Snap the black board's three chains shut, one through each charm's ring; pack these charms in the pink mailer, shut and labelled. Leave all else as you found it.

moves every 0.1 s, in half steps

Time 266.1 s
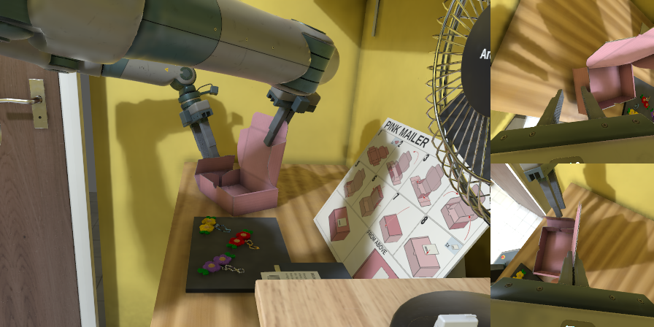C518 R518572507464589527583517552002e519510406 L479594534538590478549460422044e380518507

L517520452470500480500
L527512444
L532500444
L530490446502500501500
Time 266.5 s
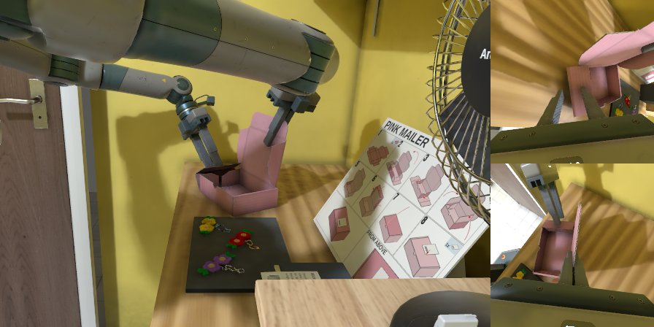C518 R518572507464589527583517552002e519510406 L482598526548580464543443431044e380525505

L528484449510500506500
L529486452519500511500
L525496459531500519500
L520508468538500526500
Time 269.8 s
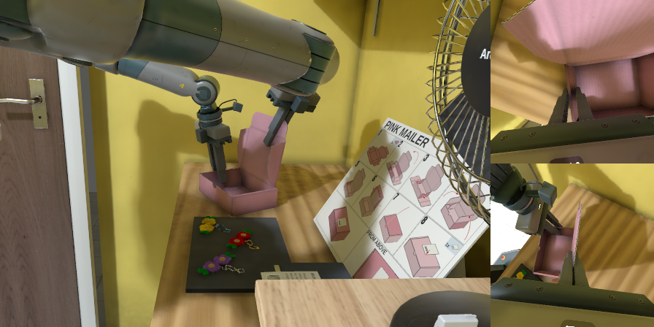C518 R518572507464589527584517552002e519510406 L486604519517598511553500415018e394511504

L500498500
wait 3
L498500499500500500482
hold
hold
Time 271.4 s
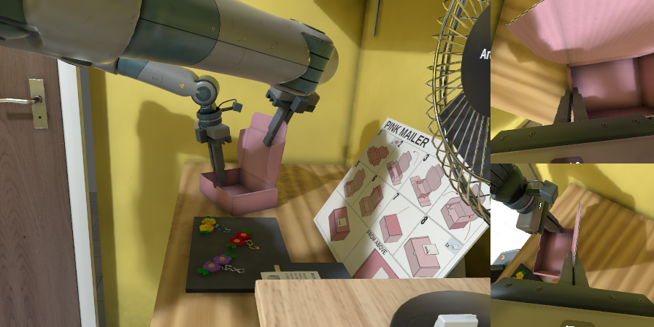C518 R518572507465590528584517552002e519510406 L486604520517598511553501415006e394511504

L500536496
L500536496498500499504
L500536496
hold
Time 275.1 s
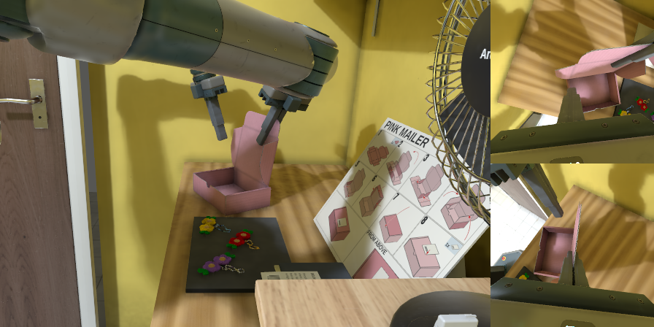C518 R513571508465589527584517552002e520511405 L486574525530595496550481415000e383499509

R472498492 L505428550483502482500
R478496494 L514440550485502486500
R484496495 L525448559485502486500
R490498497 L532452566485502486500
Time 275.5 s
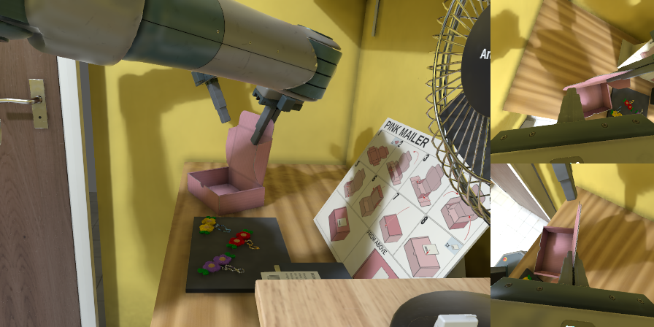C518 R509571507464589527584517552002e521512403 L489562536540591485546467418000e384499509

R493502496 L529466553488502488500
R494506494 L516480528
R491506492 L505492508
R487504490
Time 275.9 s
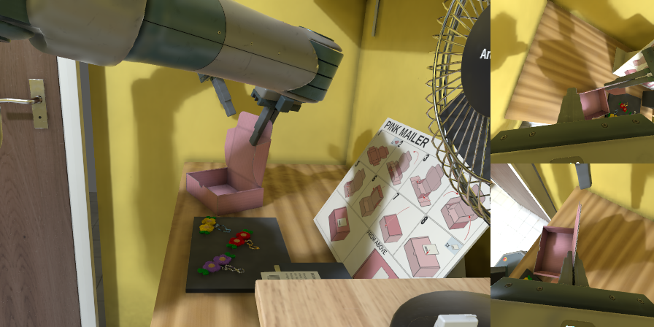C518 R508572507465589527584517552002e522513403 L492559541543588481544461419000e391499506

hold
R494506491
hold
hold
hold
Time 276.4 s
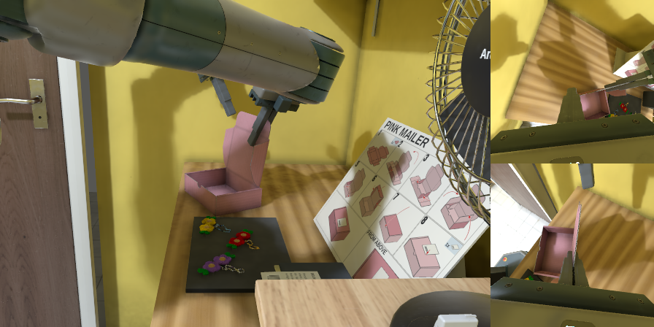C518 R507572506465589528584517552002e522513402 L492559542543588481544461419000e391499506

hold
hold
L499496495
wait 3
R499506495 L500532496
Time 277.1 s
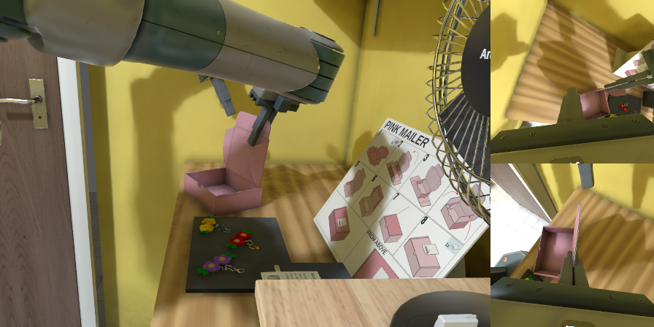C518 R507572506465589528584517552002e522513402 L492559541543588481544462419000e391498506

R500506496 L500562496
L507576492
L515566490
L523556486
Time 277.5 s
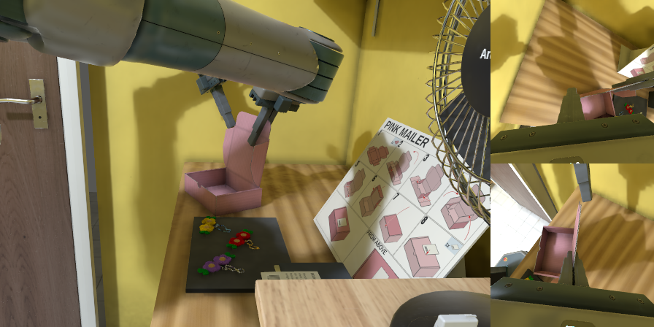C518 R507572506464589527584517552002e522513403 L493570541543588481544461419000e393504505

L519548484
L490528478
L459508471503498499500
L440494456505498499500
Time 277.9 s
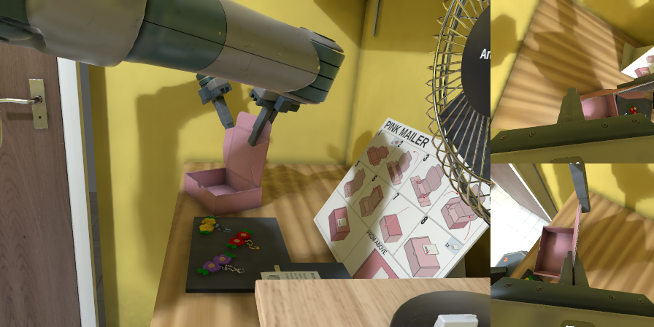C518 R508572506464589527583517552002e522513403 L493576538543588482544462419000e391508505

L444492438505498499500
L470494423508498498500
L500500418509498496500e463490510
L532504428
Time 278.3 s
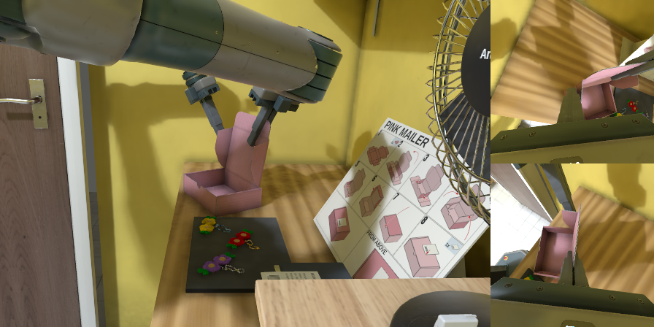C518 R507572506464589527583517553002e522513403 L487575527545588487545465418000e376506510

L552508445505500499500
L549506462
R498504499 L526502481
L490494494
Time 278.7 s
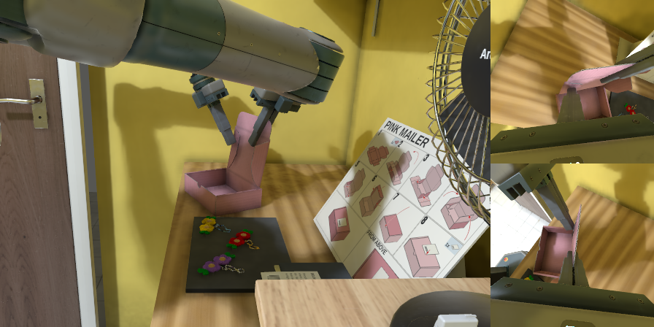C518 R508572506464589527584518552002e522513403 L494576521545589490545467417000e380505509

L459492498
L437488504
L430488507
L447490506
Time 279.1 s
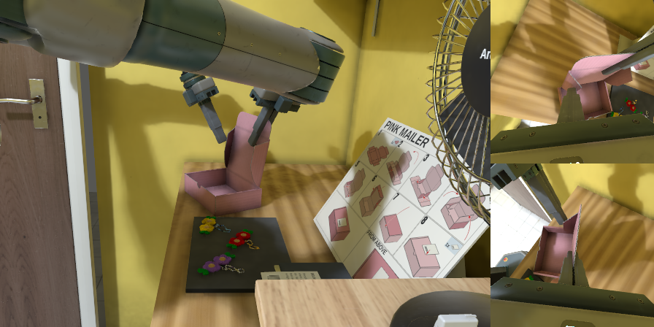C518 R508572506464589527584517552002e522513402 L485575521546588490545467417000e371505511

hold
L489498498
hold
hold
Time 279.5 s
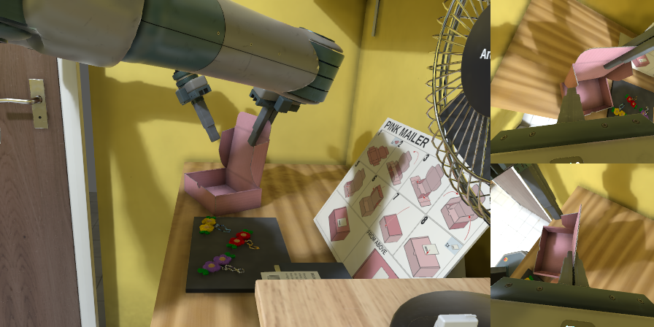C518 R508572506464589527584517552002e522513403 L482574522546588490545467417000e368504511

hold
hold
hold
L500498500
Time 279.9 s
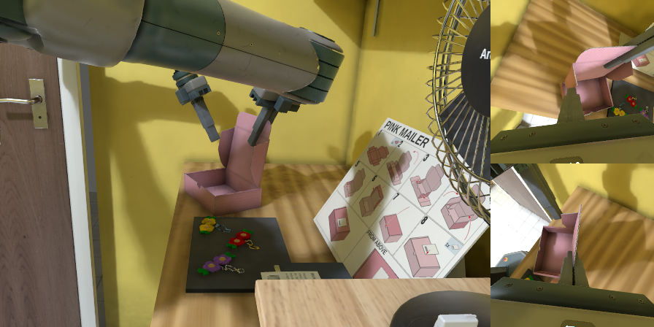C518 R508572506464589527584517552002e522513403 L482574522545588489545467417000e368504511

hold
hold
hold
R497498498
R498494499 L499500497499498502500
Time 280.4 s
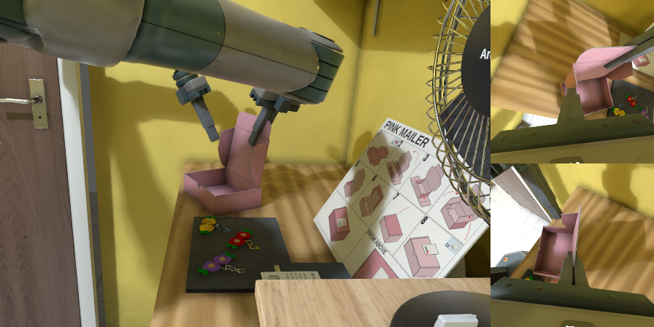C518 R508572506464589527584517552002e522513403 L481574522545588489545467417000e368504511

R502494501500504500500 L487506490491488506500
R506494501500512500500 L475516480482474515500
R504494500502526501500 L472528469473456526500
R499496495502536501500 L479538461465442535500
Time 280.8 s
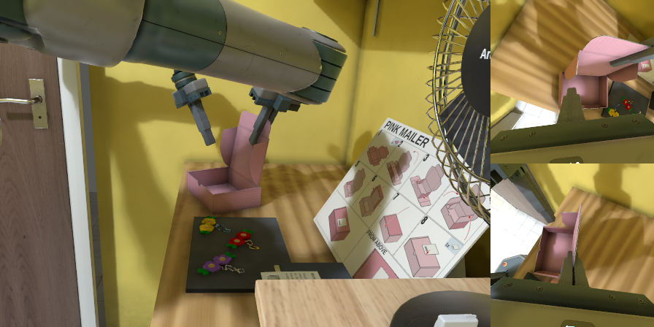C518 R508571507466589529587517547002e523513402 L478577520541590487557464426000e368504511

R489496491502542501500 L489548456462432543500
R487498490500544500500 L494554456462426547500
R485498491500540500500 L494554456464424551500
R485498493499534502500 L493554458469424551500
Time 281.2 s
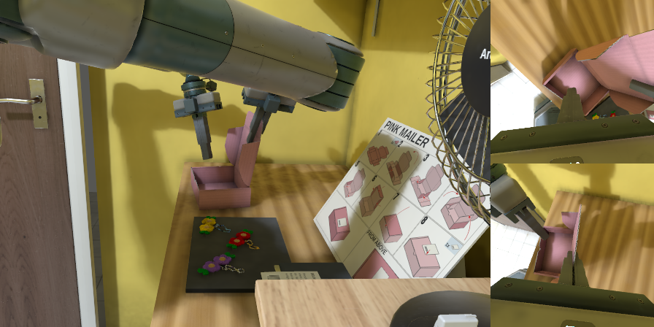C518 R506571506476589538596517521002e528514396 L477587512521595478592473471000e379506509

R487498494501524503500 L494554456474424554500
R491498495500516500500 L494552459478426552500
R493502496500508500500 L497536470486448538500
R493506496 L498518485494472522500
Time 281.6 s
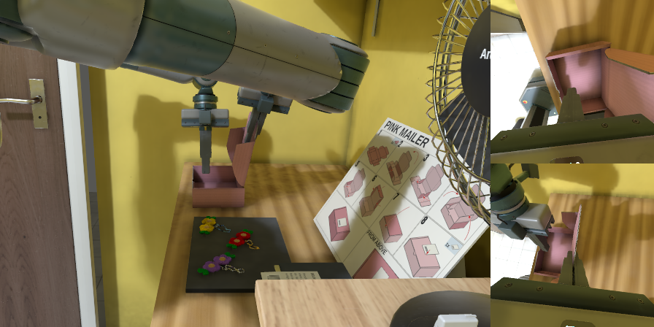C518 R505572506479589540598518512002e529515394 L476595506504596471600498509000e392509505

R490506497
R486504496 L498498496
hold
hold
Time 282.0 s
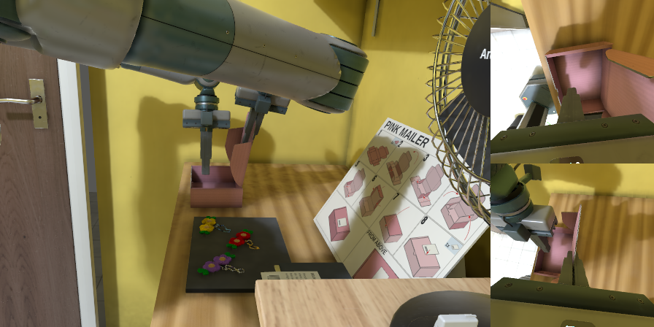C518 R504572505479589540598517512002e529515394 L476595506503596471599501512000e394509504

hold
L501532498
L504562498500498500500
L502572497
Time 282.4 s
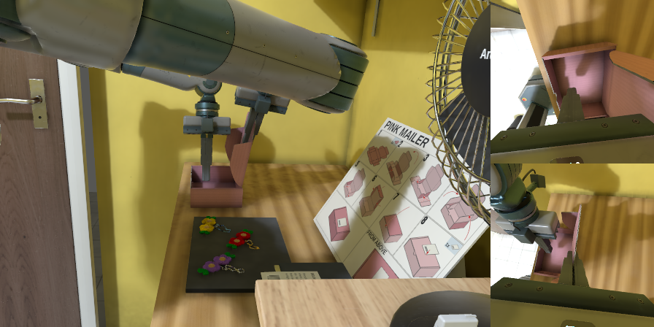C518 R504572505479589540598517512002e529515394 L477601506503596471599501512000e395512503

L501558498501498498500
L499542497
L499534497
L499522497
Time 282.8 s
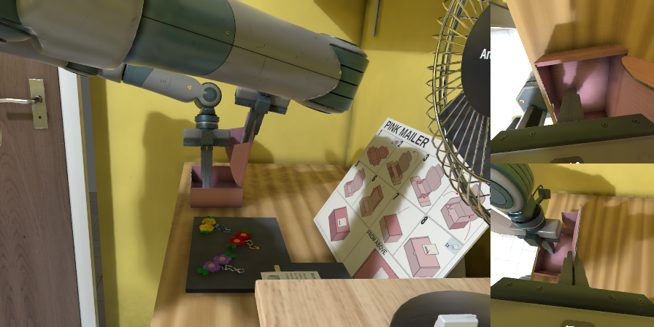C518 R504572505479589540598517512002e529515394 L477608506504596471599500512000e397517501

hold
hold
hold
R498502499500500500511
R500498496
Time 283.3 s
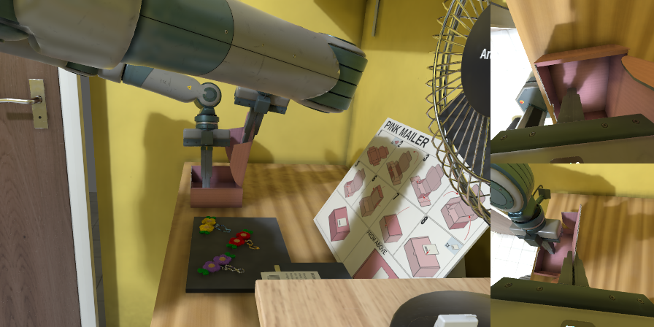C518 R503572505480589540598517512010e529515394 L477608506504596471599500512000e397517501

R505478489
R511456481
R513442475
R514442473
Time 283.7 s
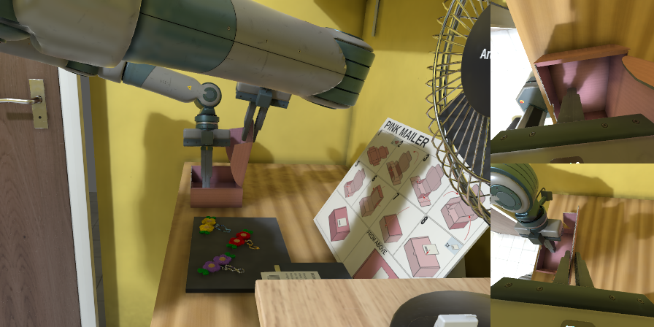C518 R505567503480589540598517512013e531513392 L477608506504596471599500512000e397517501

R510458480
R505476489
hold
hold
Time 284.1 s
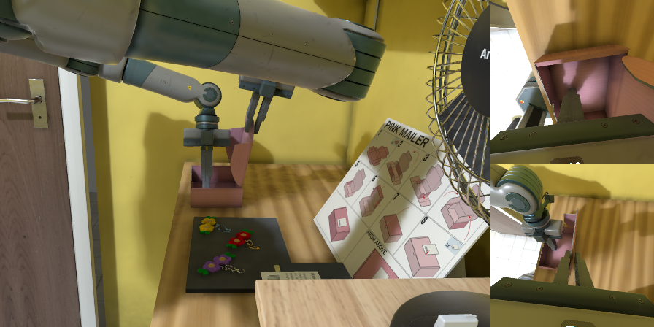C518 R506561500480589540598517512013e533510390 L477608506504596471599500512000e397517501

hold
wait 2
R503502499
hold
hold
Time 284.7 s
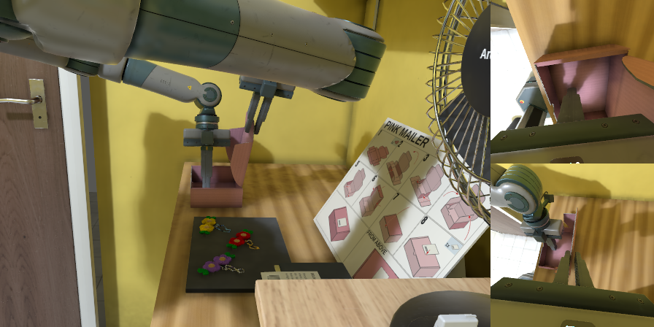C518 R506562500480589540598517512013e533510390 L477608506503596471599500512000e397517501

R501500498
hold
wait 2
R498498499500500500487
hold
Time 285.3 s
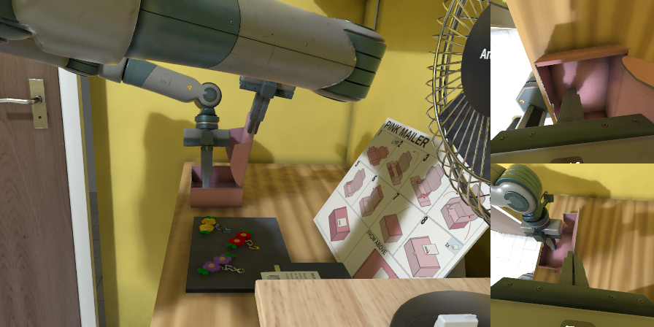C518 R506562500480589540598517512001e533510390 L477608506503596471599500512000e397517501

hold
hold
R509502501502500489500
R525510501505500468500
R539516505507500446500
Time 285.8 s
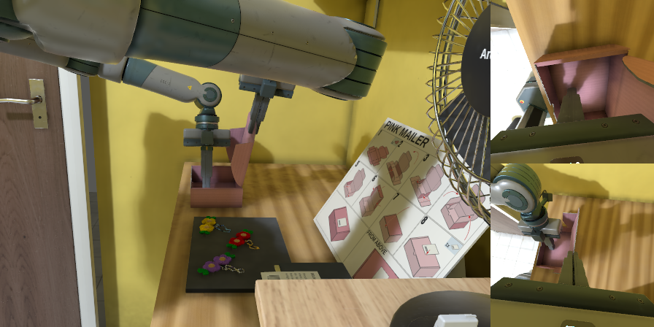C518 R507562500482590540598514512001e534509390 L477608506503596471599500512000e397517501

R545522504509500435500
R546528505509500431500
R545534504509500431500
R542540504509500431500
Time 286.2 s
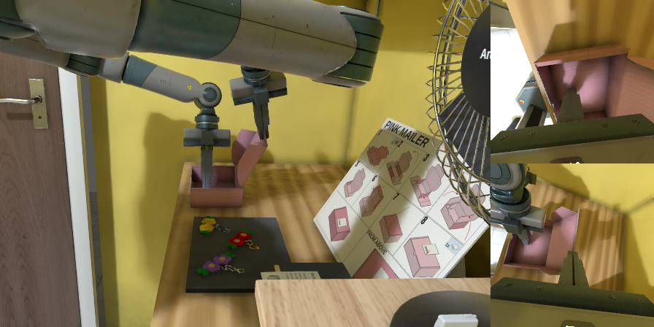C518 R516566501520587545595472511001e533506392 L477608506504596471599500512000e397517501

R539544505509498431500
R537548504509498431500
R533552504509500431500
R515534502
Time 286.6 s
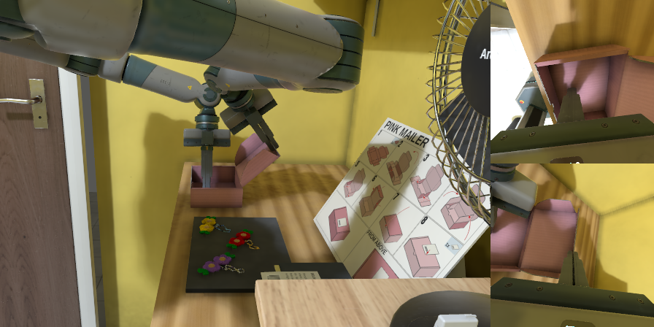C518 R523573502553569549576436509001e528510397 L477608506504596471599500512000e397517501

R489502498500498493500
R465472495496498530500
R450458493493498550500
R444456492494500557500
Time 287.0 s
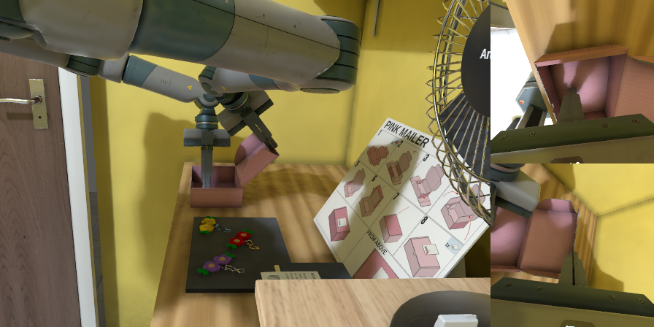C518 R520571502550572549579439509001e529508396 L477608506504596471599500512000e397517501

R441456492492500559500
R450464493493500550500
R465478495495498532500
hold
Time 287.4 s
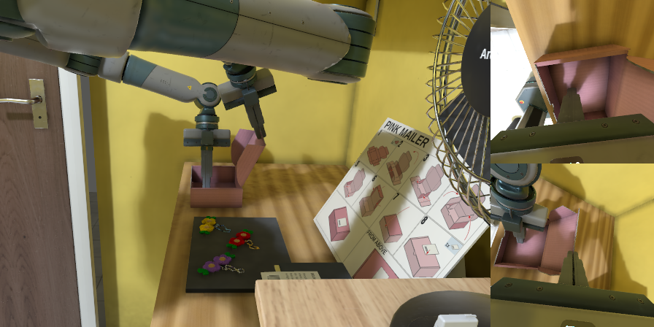C518 R512564501527585546593464511001e531505394 L477608506504596471599500512000e397517501

R494498499500500504500
hold
hold
R500500500500500500529 L497500498
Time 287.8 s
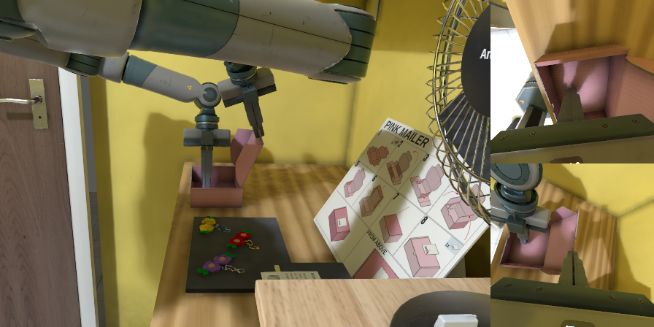C518 R512564501526585546593466511004e531505394 L477608506504596471599500512000e397517501

R499496497 L497488498
R492472486 L497476498
R484442469 L498462499
R475420457 L498448503
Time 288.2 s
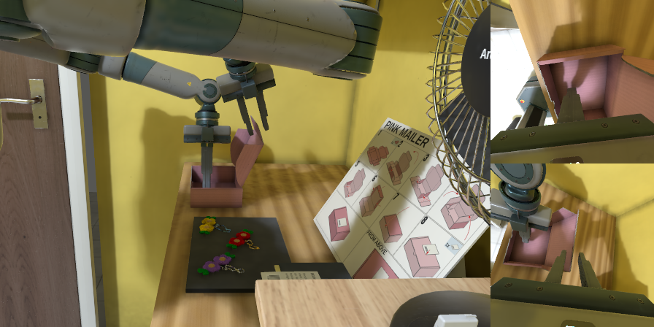C518 R510559499526585546593466511030e532503393 L477605506504596471599500512000e396515502

R474420454 L497438510
R483444466 L497430517
R492470483 L496432518e506460506
L497450512
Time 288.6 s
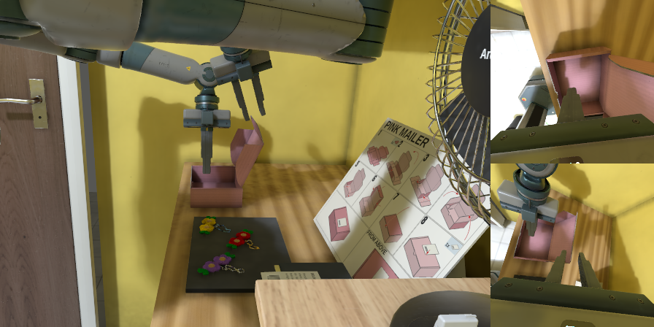C518 R508550494526585546593465511030e535498390 L476595509504596471599500513000e395509504

hold
L498490499
hold
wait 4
R498498496
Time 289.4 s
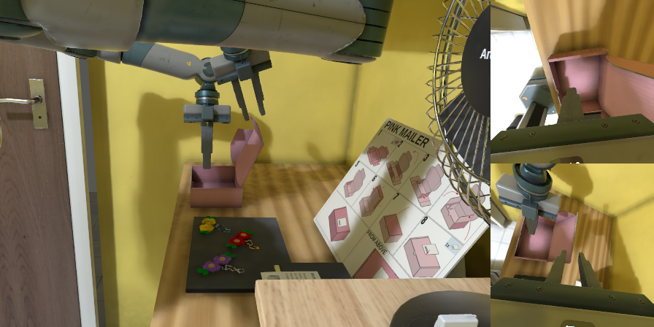C518 R508550494526585546593466511030e535497390 L476592510504596471599500513000e394506504

hold
hold
hold
R505496499499500502500 L495498462507506497540
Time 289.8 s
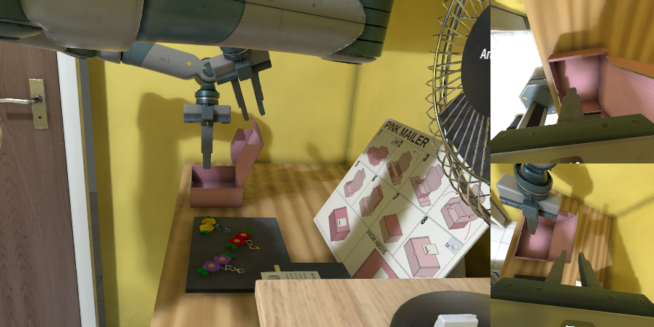C518 R507550493526585546593466511030e535497390 L476592509504596471599500512000e394506504

R510494499 L491498427516510493540
R514490499500498504500 L489496399522514490532
R513490498 L488496392522514490500
R513490498500498504500 L490500393521514489500
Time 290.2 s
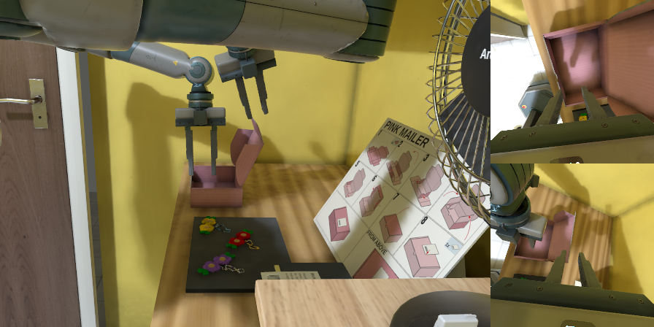C518 R509549494524586545594468512030e535497389 L475592494507598483600494505048e388503507

R514492499 L491506396520514491500
R513492501498500503500 L494508403519514493500
R511494502 L496510402520514494500
R506494501 L503514394521516496500
